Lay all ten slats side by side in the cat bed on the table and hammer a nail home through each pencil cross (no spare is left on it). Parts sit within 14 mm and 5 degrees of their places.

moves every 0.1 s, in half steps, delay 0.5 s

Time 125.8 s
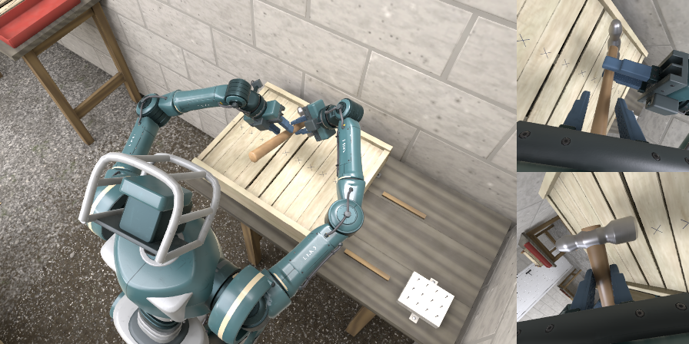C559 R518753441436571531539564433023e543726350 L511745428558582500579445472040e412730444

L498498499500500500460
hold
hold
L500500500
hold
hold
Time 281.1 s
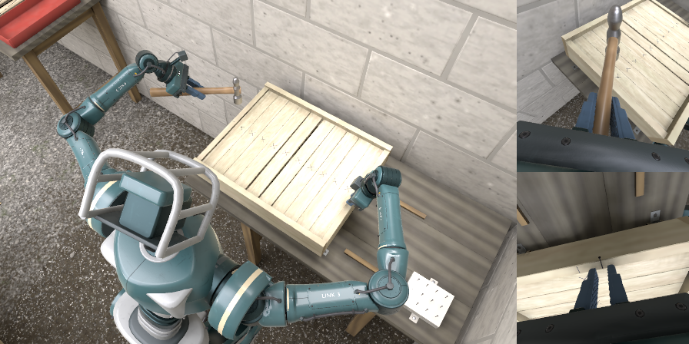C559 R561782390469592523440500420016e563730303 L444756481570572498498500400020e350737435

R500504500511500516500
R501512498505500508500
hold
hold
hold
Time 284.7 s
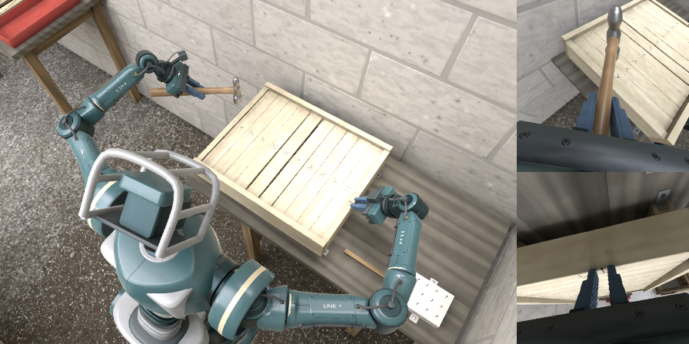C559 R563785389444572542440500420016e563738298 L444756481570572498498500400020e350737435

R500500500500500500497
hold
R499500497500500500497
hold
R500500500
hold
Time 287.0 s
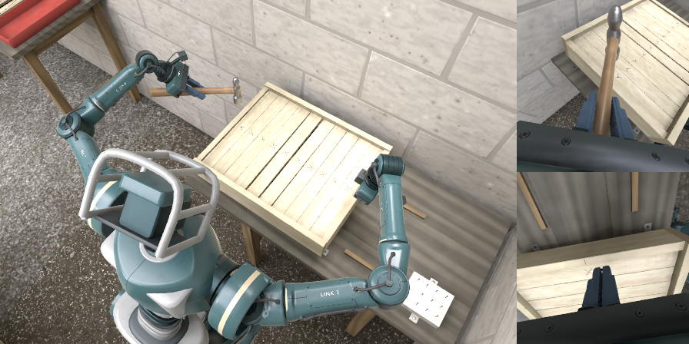C559 R564770388488599509450501413002e561721309 L444756481570572498498500400020e350737435

R466500529501444482500
R468498530503444483500
R467498531505444484500
R467500531505444484500e491488518
R466500533508444484500
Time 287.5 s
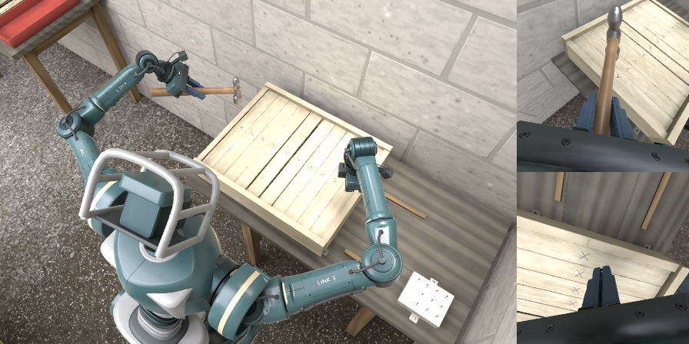C559 R556769395502600501499501400002e559718320 L444756481570572498498500400020e350737435

R466498533509444485500
R464500532511444486500
R464500532512444488500
R462498535513444489500
R462498535515444490500
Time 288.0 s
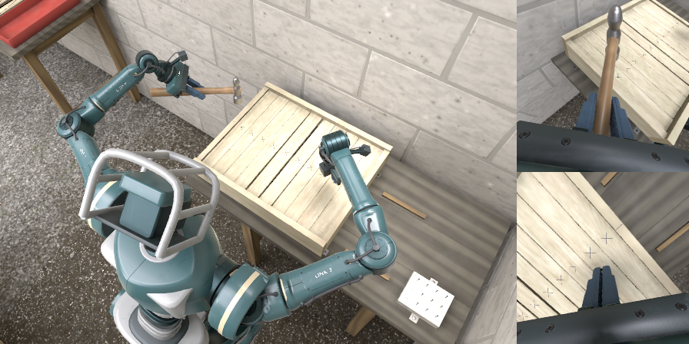C559 R547769404515598510549501413002e557716326 L444756481570572498498500400020e350737435

R460498534515444490500
R459498533516444493500
R459498533516444496500
R458498535518444497500
R455500536518448497500e501510503
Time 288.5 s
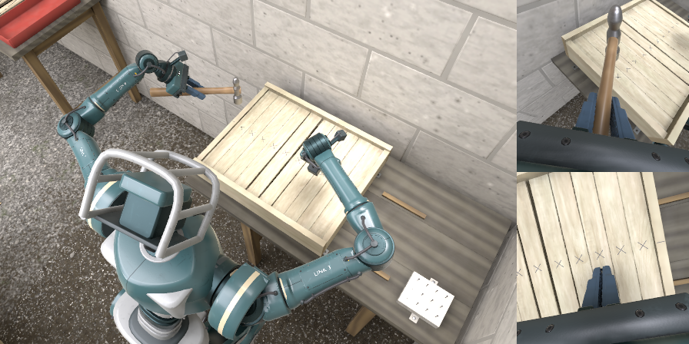C559 R537769413516594529586501449002e557717327 L444756481570572498498500400020e350737435

R446502542520464498500e495512520
R438504551522482499500e489512533
R432508557522494502500
R430512558522498502500
R430510558522500502500
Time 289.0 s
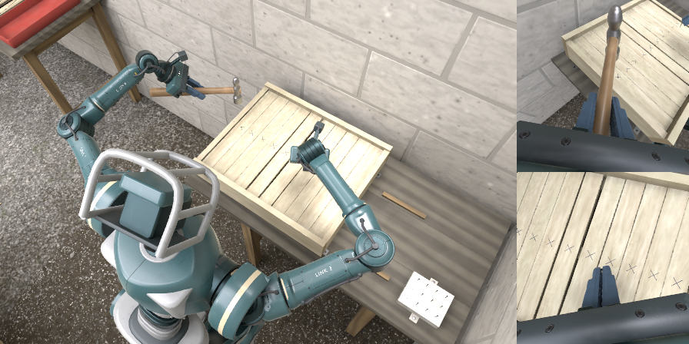C559 R526768423501588548600501497002e557721328 L444756481570572498498500400020e350737435

R430510558524500503500
R430510558523500505500
R431508559524500503500e461522556
R429508560522502502500
R430510558522500502500
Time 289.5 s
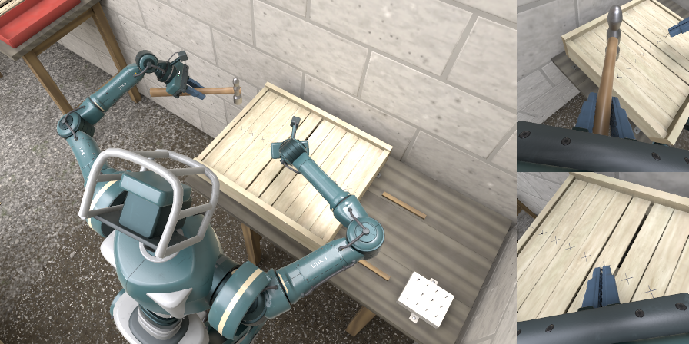C559 R508771437496577564600500506002e552725340 L444756481570572498498500400020e350737434

R435508554521500504500
R443506547520500503500
R463504529513500501500
hold
hold
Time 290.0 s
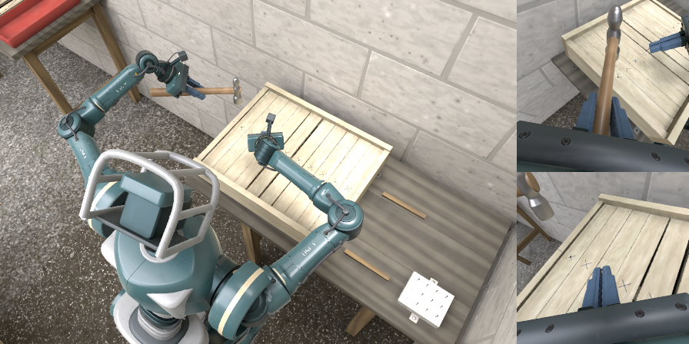C559 R490773454495562578600502506002e542732354 L444756481570572498498500400020e350738435

hold
L520506491
L542516481
L558524474499502497500
L558526474
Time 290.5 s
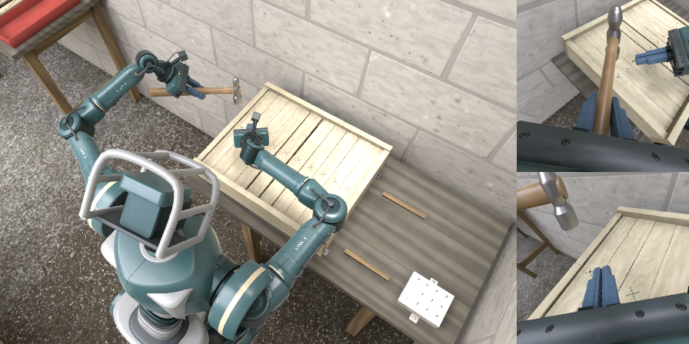C559 R482774460494554584600502506002e537738360 L444756481570572498498500400020e350738435

L544530478
L527530486
L510520495
hold
hold
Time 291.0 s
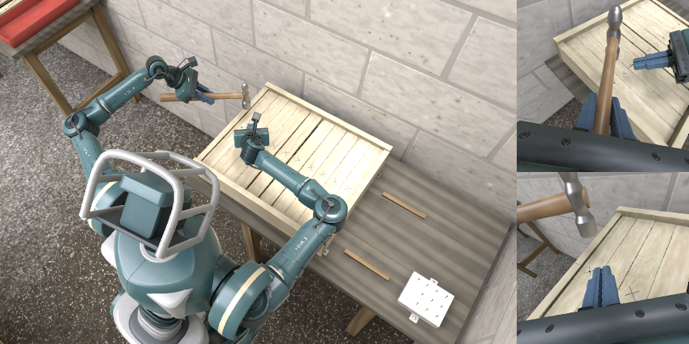C559 R482774460494554584600502506002e537738359 L454761476570572498497500400020e354740437

hold
hold
R500508500500500500508
R500516500
R498520499
R498518499e496506502
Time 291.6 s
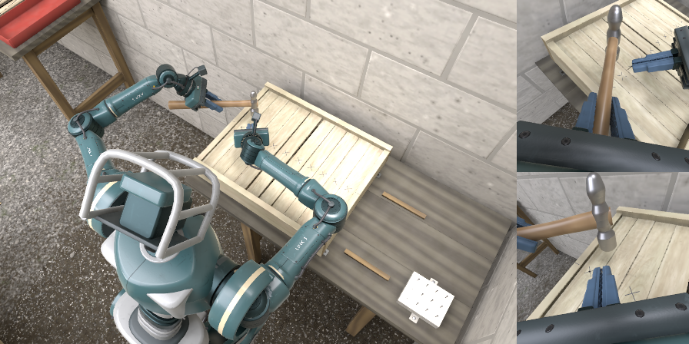C559 R482774460494554584600502506002e537738359 L457766474570571498497500400020e356741438

R500518500e496504502
R500518500
hold
R500504500
hold
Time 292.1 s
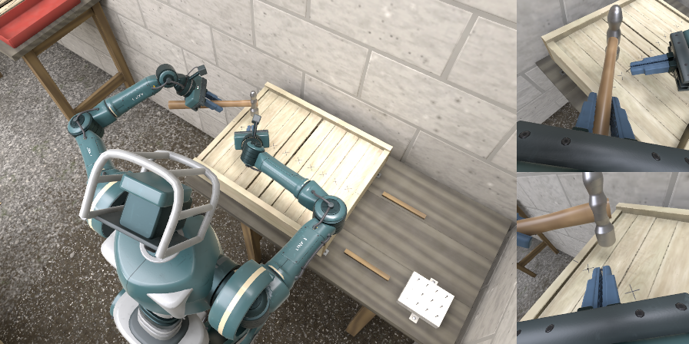C559 R482778460494554584600502506003e536740360 L457766474570571498497500400020e356741438

hold
R502504501
R503510502
R502514501
R500512500
R500508500
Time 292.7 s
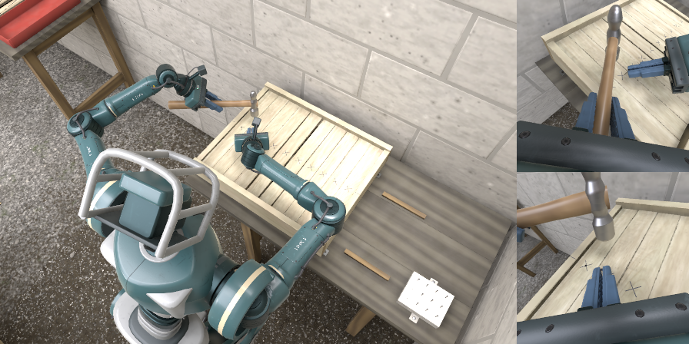C559 R482781460494554584600502506003e536741360 L457766474570572498497500400020e355741437

R500508500
R501508503
R500510507
R500510507497500501508
R501510505
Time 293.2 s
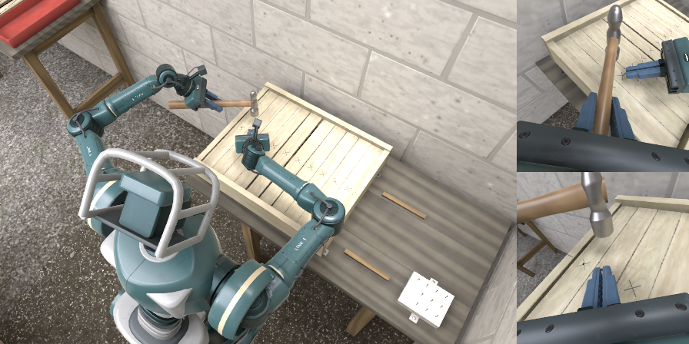C559 R482783461494554584600502506003e536743359 L457766474570571498497500400020e356741437

hold
R500508500
hold
hold
hold
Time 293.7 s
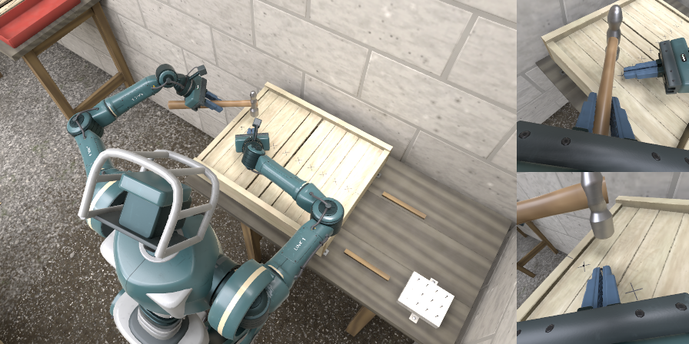C559 R482783462494553584600503506003e535744360 L457766474570571498497500400020e355741437

R499504497489500498500
R500504496482500499500
R499502495480500497500
R501500494482500499508
R500502496
R499506497496500500500
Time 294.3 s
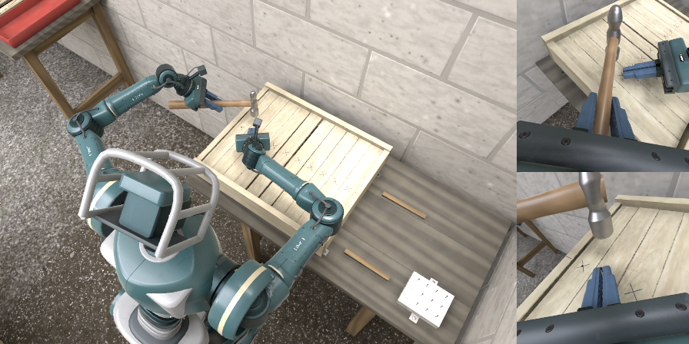C559 R482784462494556583600502506003e535743360 L457766474570572498497500400020e356741437

R498508499
R498512499
R498514499
R498514499
R501510498
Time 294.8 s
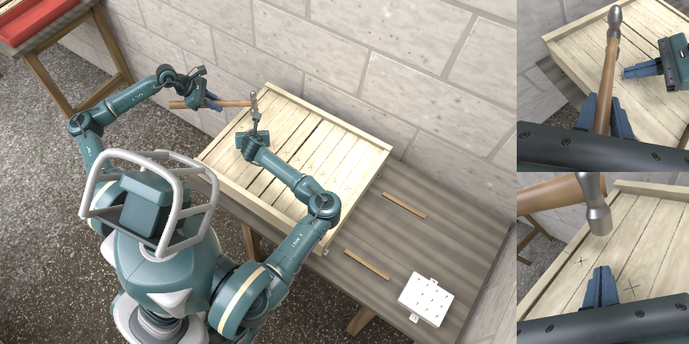C559 R482784461494565576600502506002e533738362 L457766474570572498497500400020e356741437

hold
hold
R500504500500500500500
R500498500502500501500e499496502
R500496500509500501500e504502498
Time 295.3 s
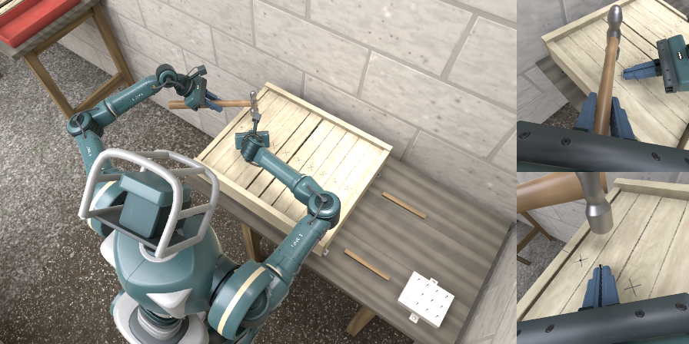C559 R482785461494565576600502506002e533739362 L457766474570571498497500400020e356741437

R499494502516500500500
R499498502521500501500
R501496503521500501500
R500500500513500501500
R498498499506500501500
hold
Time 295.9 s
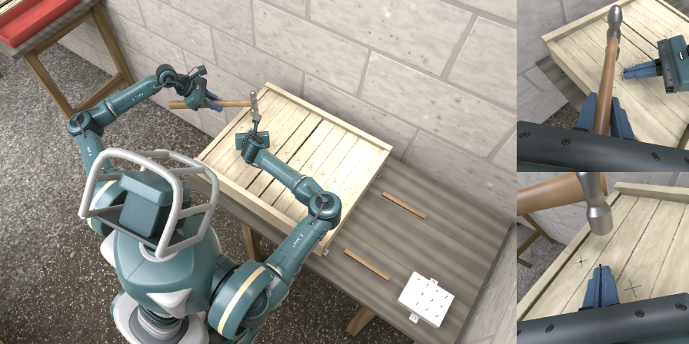C559 R482785461494560580600502506001e534740361 L457766474570572498497500400020e356741437

hold
R501500503
hold
hold
R500500500
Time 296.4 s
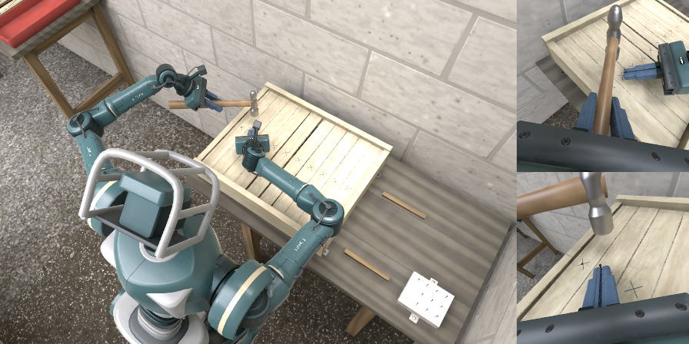C559 R482785461494552585600502506001e535745360 L457766474570571498497500400020e356741437

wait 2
L498494464521500496500
L495500431539500498500
L483532440530502497500
L473560479
L483536501
L500484500500500500500
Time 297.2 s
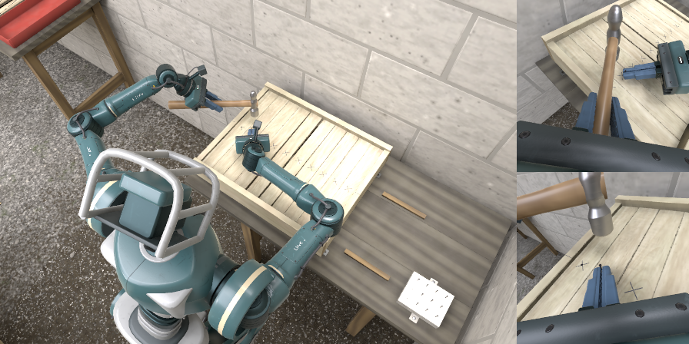C559 R482785462494552585600502506001e535745360 L457766474570572499498501400020e353740436

L518450497
L522452499
L500506500
L476558502
L478540501
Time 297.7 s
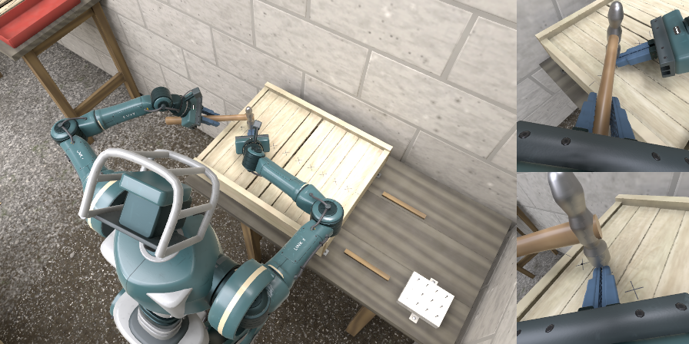C559 R482785462494552585600502506002e535745360 L454773465571569511497518402020e345739431

L500486500
L515454498
L518458497
L500508500
L478556501
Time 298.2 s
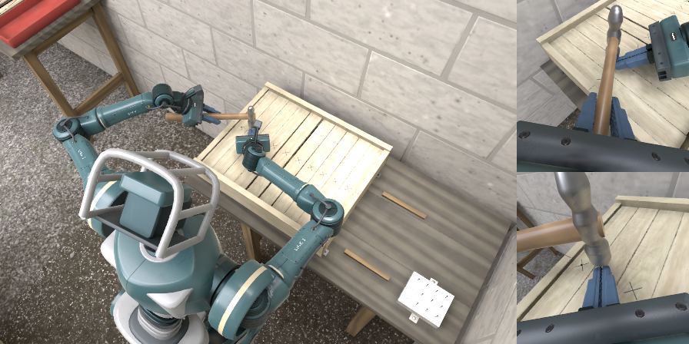C559 R482785462494552585600502506002e535745360 L454773465571569511497518402020e345740430

L481534500
L501482505497500501500
L520456536480500502500e543498533
L525458562464500502500e571506548
L519466549473500495500e552502534
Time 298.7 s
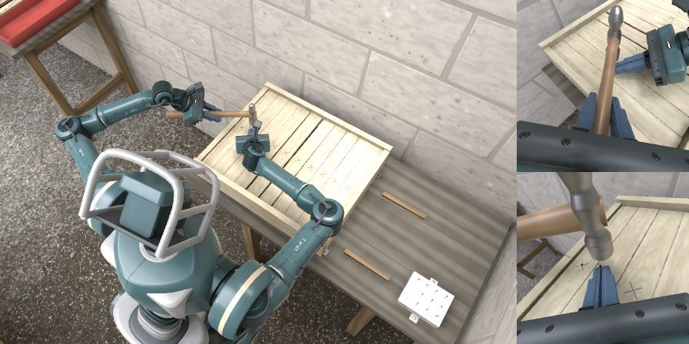C559 R482785462494552585600502506002e535745360 L455771465570570511497518402020e346740431

L507488516e517500510
Le498500499
hold
hold
R501500498500500500509
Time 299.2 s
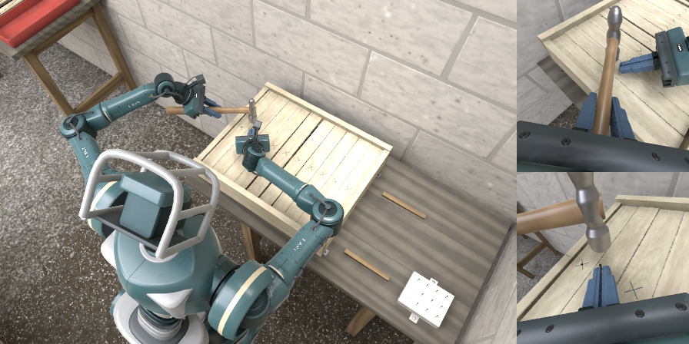C559 R482785462494552585600502506001e535745360 L457766473569572498496501400020e356740438

hold
R501500498
R501500498
hold
hold
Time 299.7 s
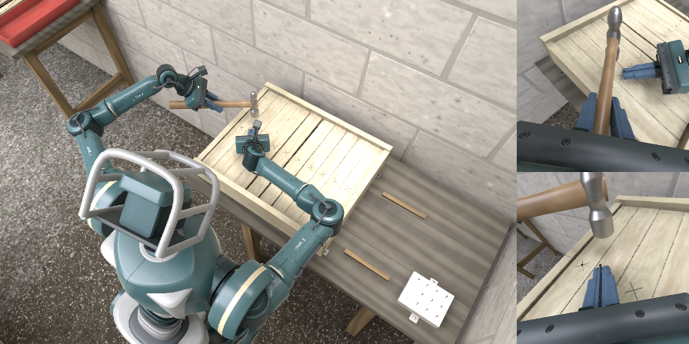C559 R482785462494552585600502506001e535745360 L458766474570572498497500400020e356740438

hold
R500498500 L493498481509500496500
L488500462518500497500
L484502453523500497500
R500498500 L488506458521502496500
L493514473512502496500
L497516489
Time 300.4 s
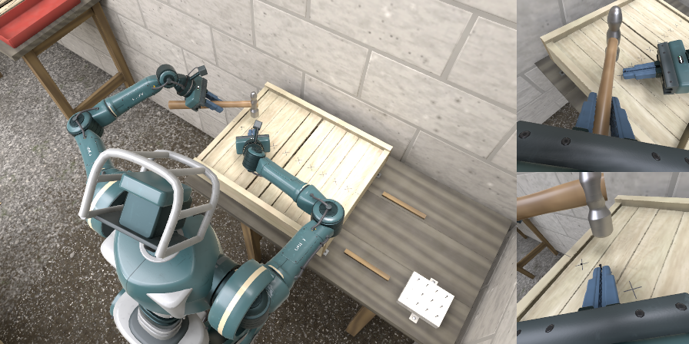C559 R483785462494552585600502506002e536745359 L457766473570571500497502400020e354740437

L498516499
L500512500
L501508498
L501508498
L500510500
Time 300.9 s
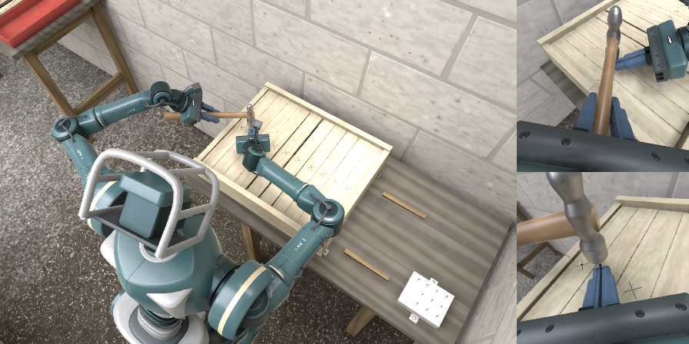C559 R482784462494552585600502506002e536745359 L454769464571570509497517401020e346739431

L500510500
L498508499501500503500
hold
hold
hold
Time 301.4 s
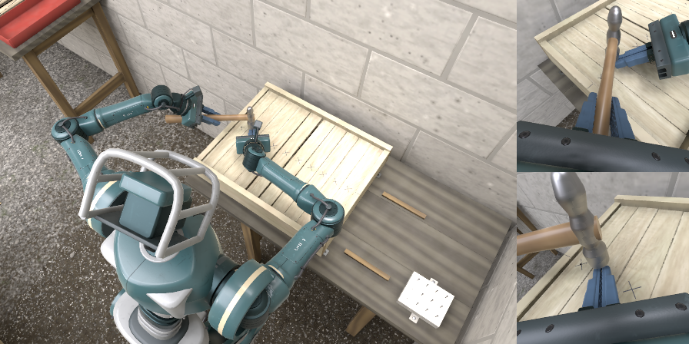C559 R483785462494552585600502506002e536745359 L455772464572569509497516401020e346739431

L499492502
L498484503
L500478507498500499500
L502476513497500498500
L509476524489498498500
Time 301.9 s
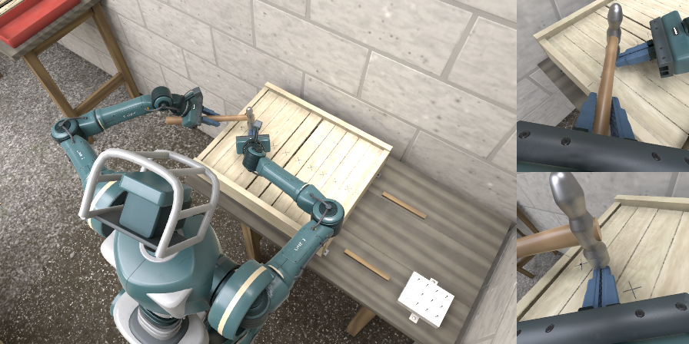C559 R483785462494552585600502506002e536745360 L454773464572569509497516401020e345739431

L514478534483498497500
L517480538482500496500
L515480533482500496500
L510486518
hold
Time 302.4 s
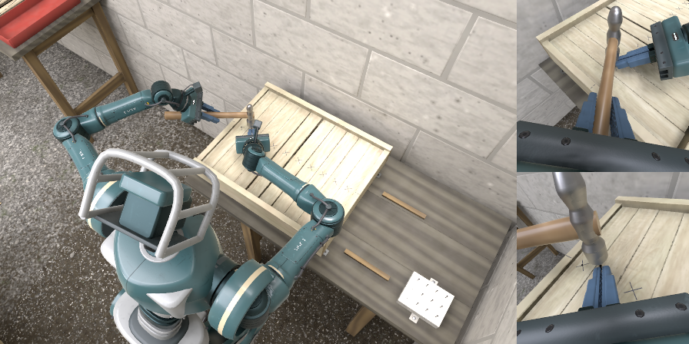C559 R482784462494552585600502506002e536745360 L455769467570571506496512401020e348739433

hold
L498496499499500497500
hold
hold
R498500499502500501492
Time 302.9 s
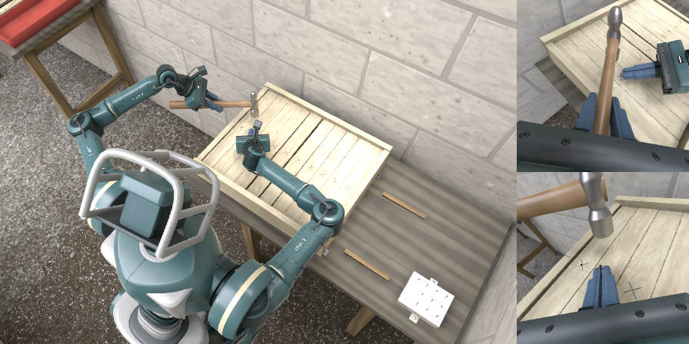C559 R482784462494552585600502506002e536745359 L458766474570571498497500400020e356741438

hold
hold
hold
R501502498
R501506498
